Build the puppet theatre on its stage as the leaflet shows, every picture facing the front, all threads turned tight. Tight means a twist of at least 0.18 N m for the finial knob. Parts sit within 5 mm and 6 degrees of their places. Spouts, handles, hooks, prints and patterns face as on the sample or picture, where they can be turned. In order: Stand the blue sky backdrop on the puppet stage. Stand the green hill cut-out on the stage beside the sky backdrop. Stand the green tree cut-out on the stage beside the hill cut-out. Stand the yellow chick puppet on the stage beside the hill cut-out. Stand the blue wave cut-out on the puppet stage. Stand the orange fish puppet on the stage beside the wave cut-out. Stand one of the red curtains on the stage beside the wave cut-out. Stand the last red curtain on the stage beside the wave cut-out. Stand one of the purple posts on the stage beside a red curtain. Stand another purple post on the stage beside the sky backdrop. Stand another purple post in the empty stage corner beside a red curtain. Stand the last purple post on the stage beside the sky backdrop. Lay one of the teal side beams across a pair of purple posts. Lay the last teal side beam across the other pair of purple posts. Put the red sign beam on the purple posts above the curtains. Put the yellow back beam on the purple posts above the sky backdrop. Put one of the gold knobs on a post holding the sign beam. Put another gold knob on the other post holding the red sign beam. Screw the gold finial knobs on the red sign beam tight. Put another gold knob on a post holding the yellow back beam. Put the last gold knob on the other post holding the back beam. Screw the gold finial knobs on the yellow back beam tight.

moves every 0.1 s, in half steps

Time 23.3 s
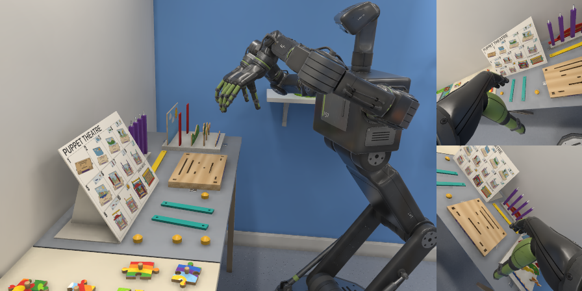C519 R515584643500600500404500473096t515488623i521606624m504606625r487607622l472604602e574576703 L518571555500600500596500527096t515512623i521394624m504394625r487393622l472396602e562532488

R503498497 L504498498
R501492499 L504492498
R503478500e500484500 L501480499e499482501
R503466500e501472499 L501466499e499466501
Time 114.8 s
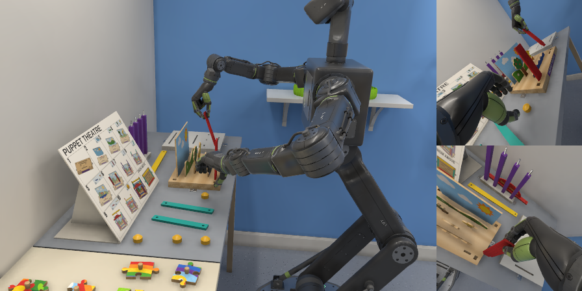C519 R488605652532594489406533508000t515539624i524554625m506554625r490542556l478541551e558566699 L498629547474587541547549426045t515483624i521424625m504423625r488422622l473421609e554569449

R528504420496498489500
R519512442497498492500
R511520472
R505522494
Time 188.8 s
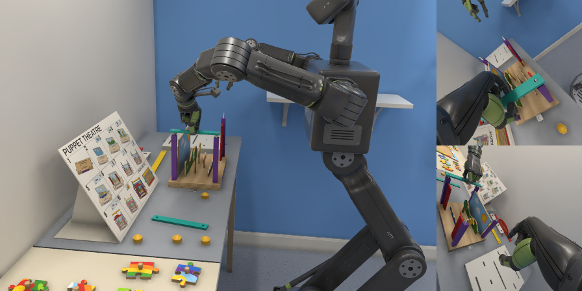C519 R505578681478596486420474446026t516518624i515575626m507543574r490541566l479539560e605554689 L481603578503600499487500401010t518471606i518436608m506455562r490458556l478458551e508527494

hold
hold
L501508499500498503500
L504516498
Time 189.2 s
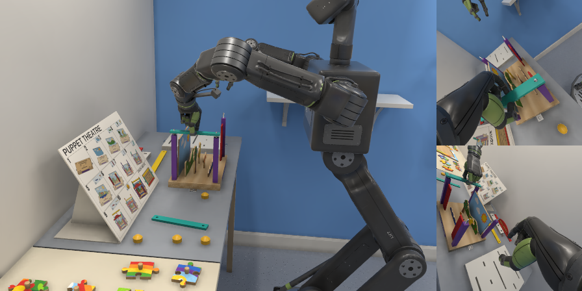C519 R505578681478596486420474446026t516518624i515575626m507543574r490541566l479539560e605554689 L480604578502600500488500401010t517471606i518436608m506455562r490458556l478458551e508527494

L504512498
L501502499501500501500
hold
hold
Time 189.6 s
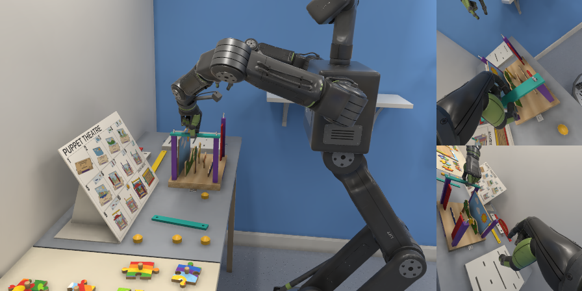C519 R505578681478596486420474446026t516518624i515575626m507543574r490541566l479539560e605554689 L481606578501600500488500401010t518471606i518436608m506455562r490458556l478458551e508528494

Lt500497499i501504498
Lt500501500i500501500
Lt500502500i500498500
Lt499504500i499496500
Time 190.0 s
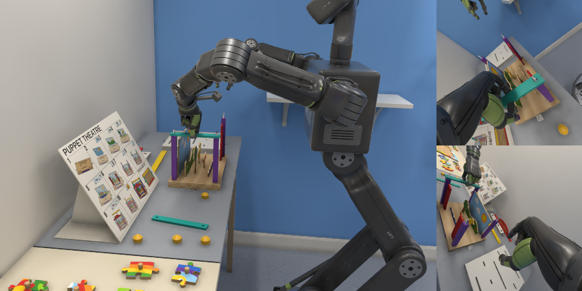C519 R505578681478596486420474446026t516518624i515575626m507543574r490541566l479539560e605554689 L481606578501600500488500401012t518472606i518435608m506455562r490458556l478458551e508528494

Lt499510501i499489500m500501503r500501502l500501501
L503498497t499511502i499489500m500501507r501503503l501502505
Lt499506500i499493500m500501509r500501506l500501503
Lr500500504l501501505
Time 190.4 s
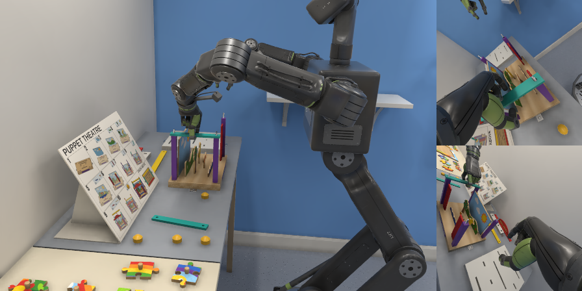C519 R505578681478596485420474446026t516518624i515575626m507543574r490541566l479539560e605554689 L481606578501600500488500401027t516482607i516424608m506457570r490460561l478459554e508528494

Lm500500505r500501503l501501504
Lr500500502
L501488499r500500502l500501502
L501470499r500500502l500500502
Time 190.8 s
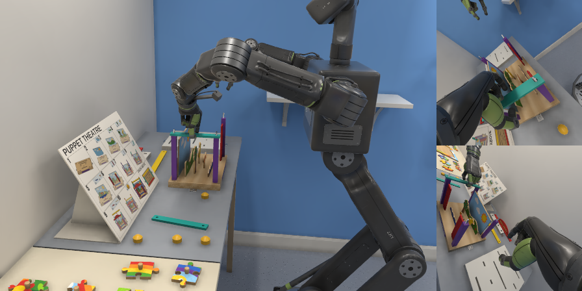C519 R505578681478596486420474446026t516518624i515575626m507543574r490541566l479539560e605554689 L481604578501600500488500401027t516482607i516424608m506457574r490460564l479461559e508527494

L503448497r500500502
L503428497
L503412497r500499501
L503398497
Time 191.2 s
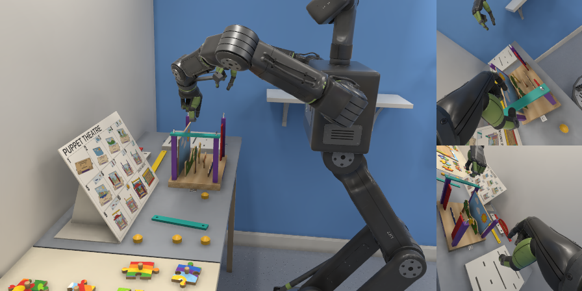C519 R505578681478596485420474446026t516518624i515575626m507543574r490541566l479539560e605554689 L481587578501600500488500401027t516482607i516424608m506457574r490460566l479461560e511520492

L503398497
L503406497
L501424499
L501446499
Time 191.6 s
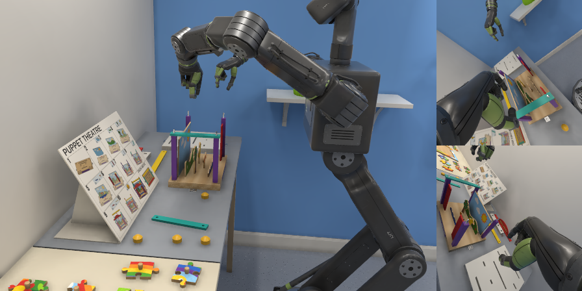C519 R505578681478596485420474446026t516518624i515575626m507543574r490541566l479539560e605554689 L481569578501600500489500401027t516482607i516424608m506457574r490460566l479461560e516512492

L503468497
L503486497
hold
hold
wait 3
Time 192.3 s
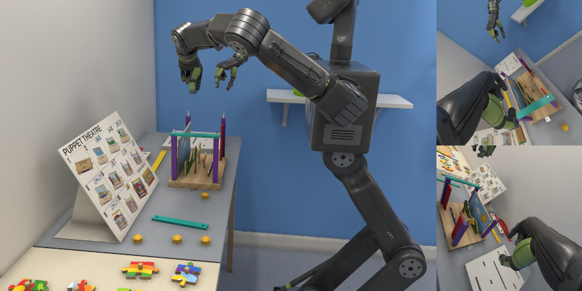C519 R505578681478596485420474446026t516518624i515575626m507543574r490541566l479539560e605554689 L481566578501600500489500401027t516482607i516424608m506457574r490460566l479461560e517511492

hold
L504498498
L504496501504500498500
L506492508513502498500
L508488518522502496500e494514489
L509480524529500494500e493516486
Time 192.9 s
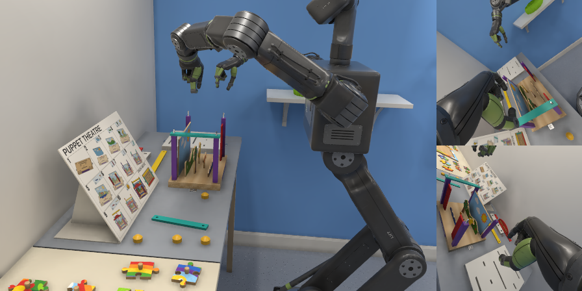C519 R505578681478596485420474446026t516518624i515575626m507543574r490541566l479539560e605555689 L482565581503600509488509401027t516482607i516424608m506457574r490460566l479461560e516513491

L506472527538498493500e490524478
L503464530545494492500e487532470
L496456526552490490500e486536464
L485446516555484490500e488542460
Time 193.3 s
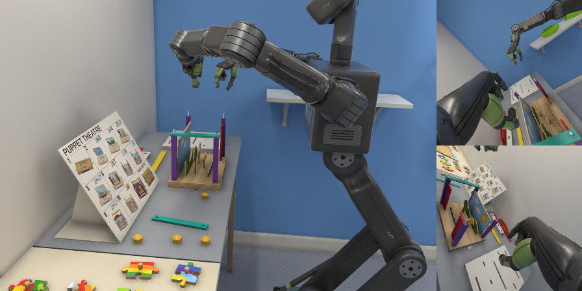C519 R505578681478596486420474446026t516518624i515575626m507543574r490541566l479539560e605554689 L482557589508591541493542409027t516482607i516424608m506457574r490460566l479461560e514519484

L472442505555476490500e490546457
L458442493554468487500e493554451
L443446474551460484500e495558448
L430458452544452480500e501560445
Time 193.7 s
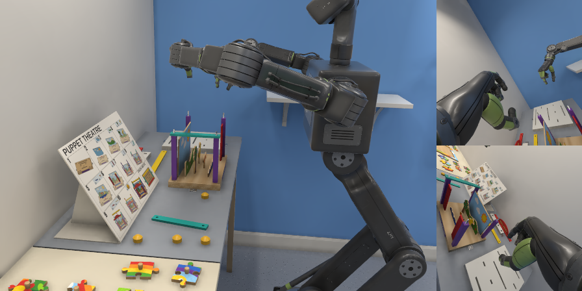C519 R505578681478596485420474446026t516518624i515575626m507543574r490541566l479539560e605555689 L472544590501566575518573435027t516482607i516424608m506457574r490460566l479461560e512530473

L422478431535448478500e508560443
L420502416524444473500e513562442
L426528403514444467500e518564444
L441554392503448460500e527560439
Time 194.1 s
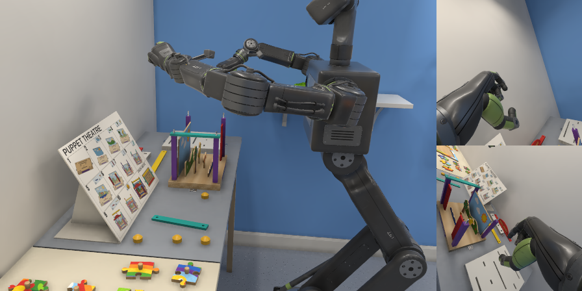C519 R505578680478596486420474446026t516518624i515575626m507543574r490541566l479539560e605555689 L454544572479553582555576465027t516482607i516424608m506457574r490460566l479461560e516543460

L463580388492456455500e533556441
L492596389483466453500e539552444
L516600386474476453500e546542445
L531578380465484461500e550524446
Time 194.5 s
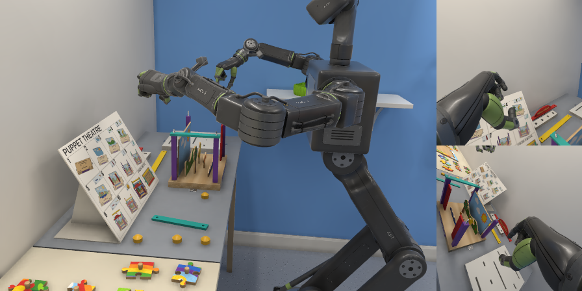C519 R505578680478596485420474446026t516518624i515575626m507543574r490541566l479539560e605555689 L451565547479570569585547477027t516482607i516424608m506457574r490460566l479461560e525554446

L533540369457488476500e555508447
L532502358454494489500e556498451
L539484359454502494500e561492455
L551480366456508496500e560490459
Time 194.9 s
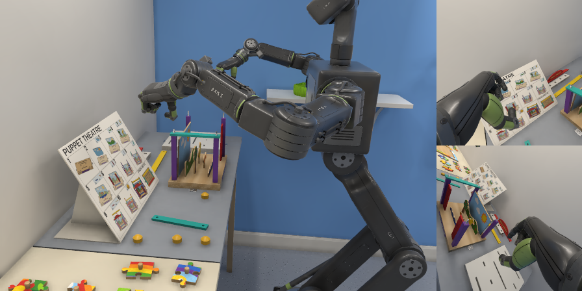C519 R505578680478596485420474446026t516518624i515575626m507543574r490541566l479539560e605555689 L459570516486590541591528470027t516482607i516424608m506457574r490460566l479461560e538555435

L562478379460512494500e556492467
L567478394464514492500e555492471
L568478408468516493500e548496476
L566480422473518495500
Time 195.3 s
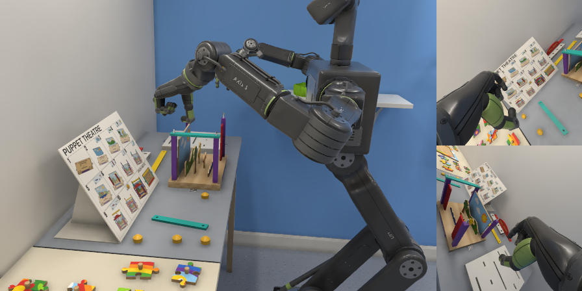C519 R505578680478596486420474446026t516518624i515575626m507543574r490541566l479539560e605555689 L474566491494598516588513455027t516482607i516424608m506457574r490460566l479461560e551553428

L560482435478518494500
L552482447483516495500
L544486459486512495500
L534490471490508496500
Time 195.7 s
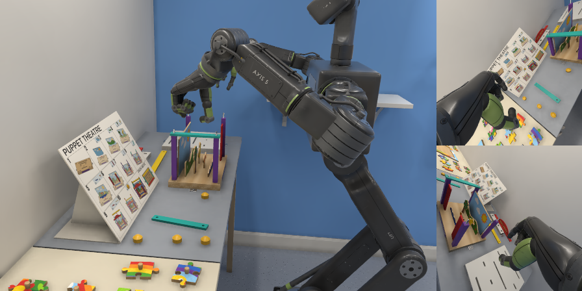C519 R505578680478596486420474446026t516518624i515575626m507543574r490541566l479539560e605555689 L486563479499600503582503443027t516482607i516424608m506457574r490460566l479461560e559552425

L520494483494506498500
L509496492
hold
hold
hold
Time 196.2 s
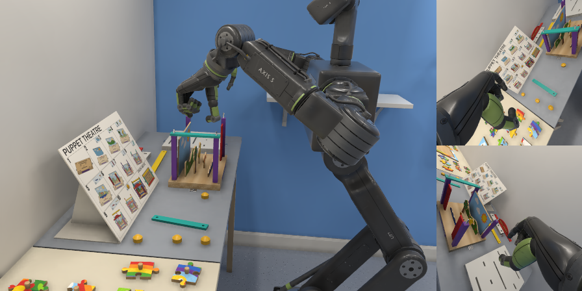C519 R505578680478596486420474446026t516518624i515575626m507543574r490541566l479539560e605555689 L489563477500600500581500441027t516482607i516424608m506457574r490460566l479461560e561552425

hold
hold
L500498500
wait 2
L500502500500502500500t500499500i500501500
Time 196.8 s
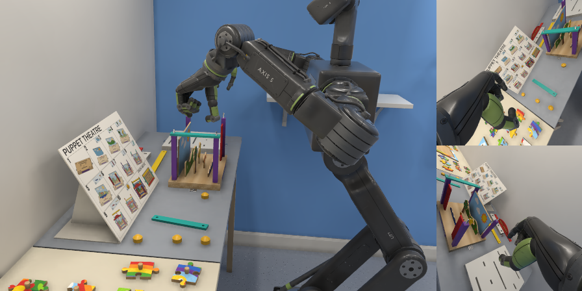C519 R505578680478596486420474446026t516518624i515575626m507543574r490541566l479539560e605555689 L489562477500600500581500441027t516482607i516424608m506457574r490460566l479461560e560552425

L498514506500508500500t500498499i500502499
L495532514500514500500t501493498i501506498m500500498r500500498l500500498
L490552523500524500500t500498499i500502499m500500501r500501500l500500499
L488566529500532500500t501495499i501506499m500500498r500500498l500500498
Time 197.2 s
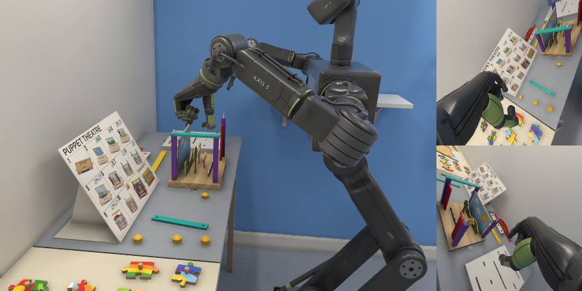C519 R505578680478596486420474446026t516518624i515575626m507543574r490541566l479539560e605555689 L487570480500600500574500432020t516477605i517428606m506457573r490460565l478461559e560553425

L486572533500534500500t500501501i500501501m500500501r500500501l500500501
L485578535500536500500t500497500i500504500m500500498r500499499l501500499
L485578535500536500500t500503501i499496501m500500502r500500502l500500501
L485578535500536500500
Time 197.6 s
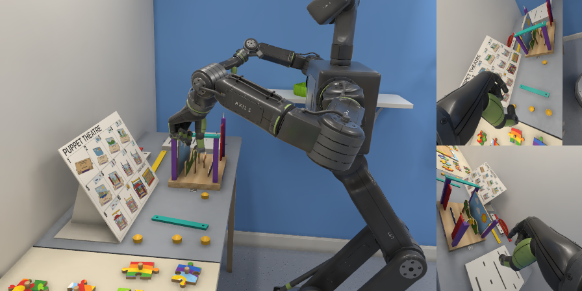C519 R505578680478596486420474446026t516518624i515575626m507543574r490541566l479539560e605555689 L484587488501600500553499415018t516476606i517431607m506457573r490460565l479461558e555557427

L485576535500536500500
L485578535500536500500
L486578533501538501500
L488578535501538501500
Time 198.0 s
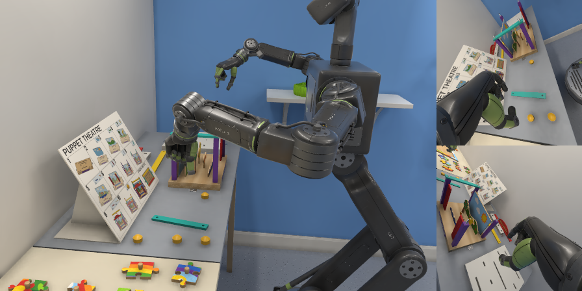C519 R505578680478596486420474446026t516518624i515575626m507543574r490541566l479539560e605555689 L480605496501600500526499403023t517479606i516427607m506457575r490460566l478461559e545563431

L488576535500536500500
L485576535500536500500e451530537
L485576535500536500500
L485576535499536501500
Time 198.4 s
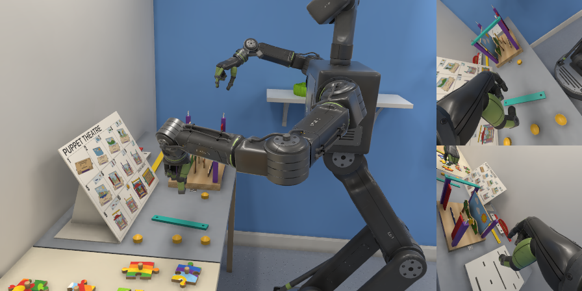C519 R505578680478596486420474446026t516518624i515575626m507543574r490541566l479539560e605554689 L477622504502600500498500400023t517479606i516427607m506457575r490460566l478461559e535571440

L488578535499536501500
L489576533501534501500
L492578525501526501500
L495574512500516500500
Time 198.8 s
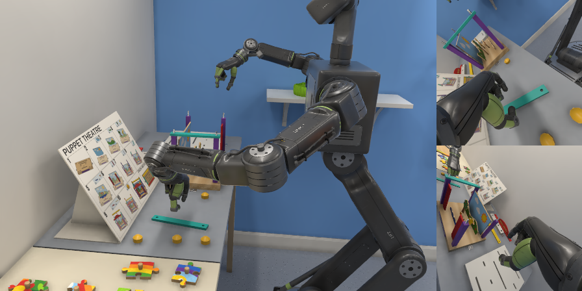C519 R505578681478596486420474446026t516518624i515575626m507543574r490541566l479539560e605554689 L474640511501600499474500404023t517479606i516427607m506457575r490460566l478461559e526580451

L497556503
L500536500
L503518497
hold
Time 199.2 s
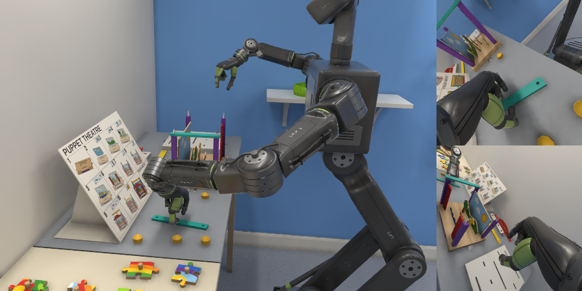C519 R505578680478596486420474446026t516518624i515575626m507543574r490541566l479539560e605554689 L474650511501600499471500404023t517479606i516427607m506457575r490460566l478461559e525585454

hold
hold
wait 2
L503508500e496498502
L501518501
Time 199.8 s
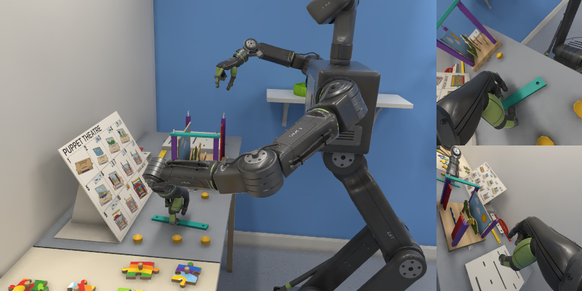C519 R505578680478596485420474446026t516518624i515575626m507543574r490541566l479539560e605555689 L474650512501600499471499404023t517479606i516427607m506457575r490460566l478461559e525584454

L501522501
L501520501
L501512499
hold
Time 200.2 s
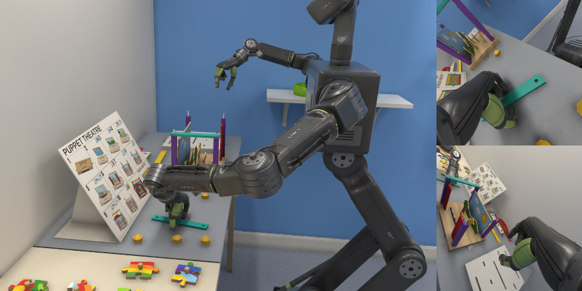C519 R505578681478596486420474446026t516518624i515575626m507543574r490541566l479539560e605555689 L474654512501600499471500404023t517479606i517427607m506457575r490460566l478461559e525586456

L503502497i500500501
hold
Lt500495500i500504501
hold
Li500505501
Li500505500
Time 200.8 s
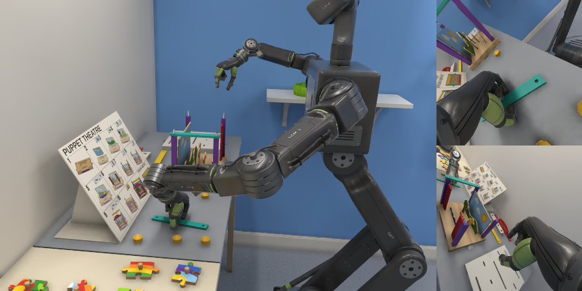C519 R505578681478596485420474446026t516518624i515575626m507543574r490541566l479539560e605555689 L474654512501600499471500404016t517475606i517431607m506457575r490460566l478461559e525586456

Lt500499500i500505500
Lt501498500i501505500
Lt501497500i501504500
Li501504501
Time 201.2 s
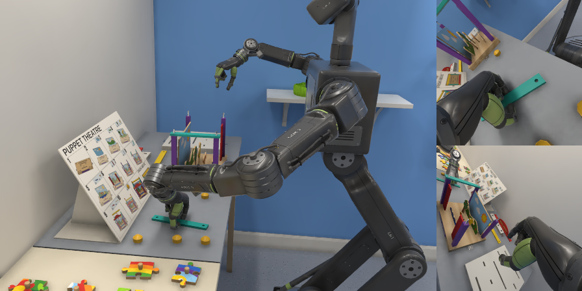C519 R505578680478596486420474446026t516518624i515575626m507543574r490541566l479539560e605555689 L474654512501600499471500404011t517473606i518436607m506457575r490460566l478461559e525586456

Lt500500499i500501500
Lt500497499i500503499m500500498r500500498l501500499
Lt500494498i500505498m500500497r500500497l501500497
Lm500500497r500500497
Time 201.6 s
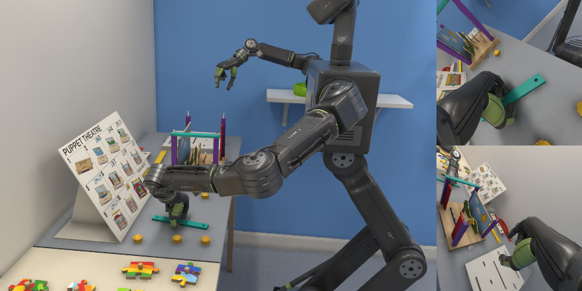C519 R505578681478596485420474446026t516518624i515575626m507543574r490541566l479539560e605555689 L474654512501600499471500404010t517472606i518437607m506457572r490460564l479461557e525586456

Lt500493498i501507498m500500497r500500497l501500497
Lm500500497r500500497
Lm500500497r500500497l500500498
L503502497m500500497r500500497l500500498
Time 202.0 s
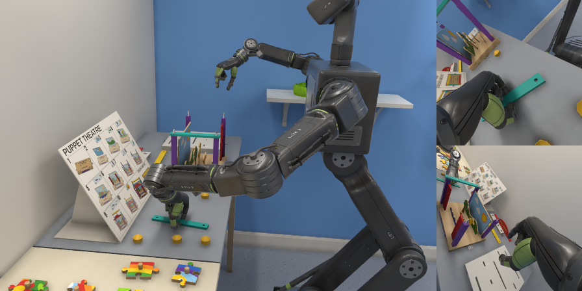C519 R505578681478596486420474446026t516518624i515575626m507543574r490541566l479539560e605555689 L474654512501600499471500404010t517471606i518437608m506457569r490460561l479460555e525586456

hold
L503500497i501508497m500500497r500499497l500499498
L503490497
L503478500m500500497l500499498
L504462511m500499498r499499499
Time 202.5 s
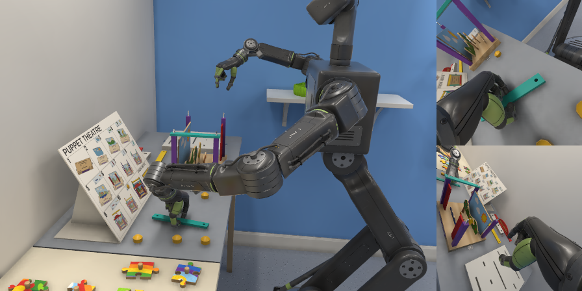C519 R505578680478596486420474446026t516518624i515575626m507543574r490541566l479539560e605555689 L474652512501600499471500404009t517471607i518437608m506457565r490459557l479459552e525585455

L506450524
L510434540501498501500
L513422554t500495497m500499499r500499499l500499499
L515412564500496500500e481466507
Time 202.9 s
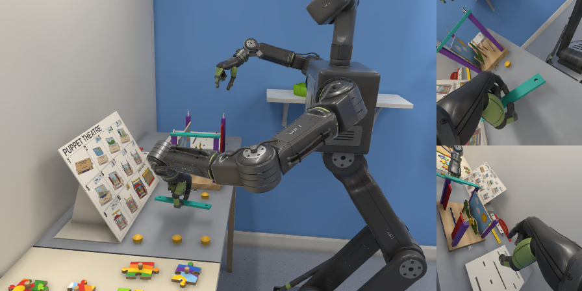C519 R505578680478596486420474446026t516518624i515575626m507543574r490541566l479539560e605555689 L476638521501600500472500404010t517471607i518437608m506455563r490459557l478459551e524581454

L516410567500496500500
L517408568500496500500
L517408568500496500500
L516406567500496500500
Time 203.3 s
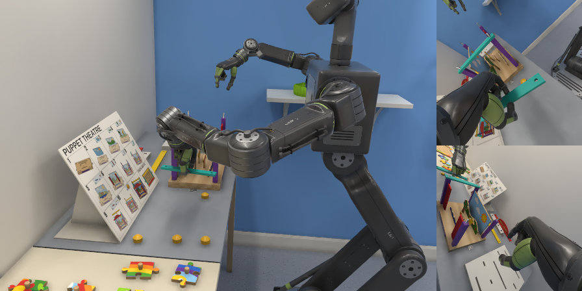C519 R505578681478596486420474446026t516518624i515575626m507543574r490541566l479539560e605555689 L479618537500600499475499403010t517471606i518436608m506455563r490458556l478458551e518574458

L516406567501496499500e468458536
L516408567501496499500
L517408568500496500500
L519414575501496501500
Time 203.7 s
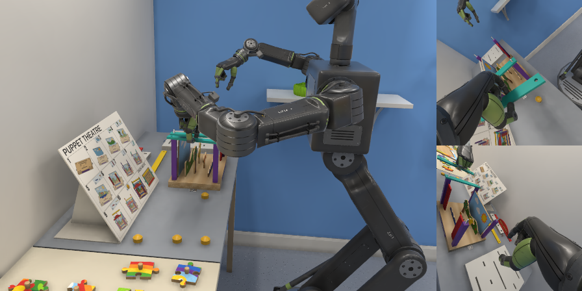C519 R505578681478596486420474446026t516518624i515575626m507543574r490541566l479539560e605555689 L482598553501600499478499402010t517471606i518436608m506455563r490458556l478458551e511564468

L519424581501496501500
L521442594500496500500
L523462603500494500500e475468582
L524482609501494501500e481474585
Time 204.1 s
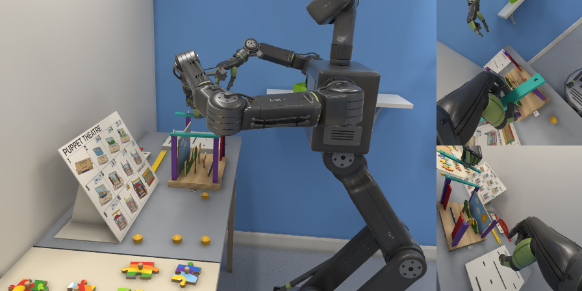C519 R505578681478596486420474446026t516518624i515575626m507543574r490541566l479539560e605555689 L486585574501600499482499402010t517471606i518436608m506455563r490458556l478458551e505557484

L524494609501494501500
L525498608503494500500
L524498606503494500500
L521498594501494501500
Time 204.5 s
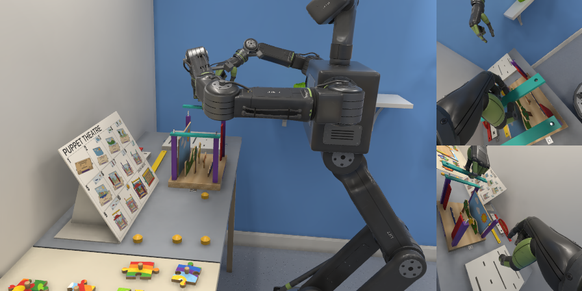C519 R505578681478596486420474446026t516518624i515575626m507543574r490541566l479539560e605555689 L491585599501600499486500401010t517471606i518436608m506455563r490458556l478458551e503554505

L519498578e508482576
L513498554501498501500
L509498535501496501500
L507498514e504490517
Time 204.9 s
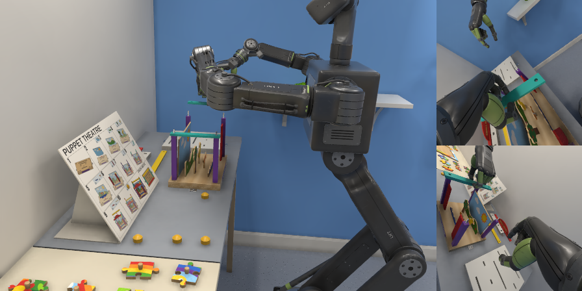C519 R505578681478596485420474446026t516518624i515575626m507543574r490541566l479539560e605555689 L493585613500600499489499401010t517471606i518436608m506455563r490458556l478458550e504551517

hold
hold
hold
L501498499
